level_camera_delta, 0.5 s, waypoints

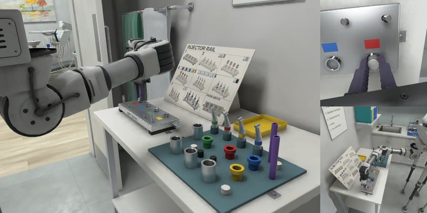R -104 319 1087, 0 100 0, -61 0 79, 19. Base. Camera 370, -1 32 95, 100 5 0

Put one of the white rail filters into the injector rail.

R500500500500500500517 B500500500
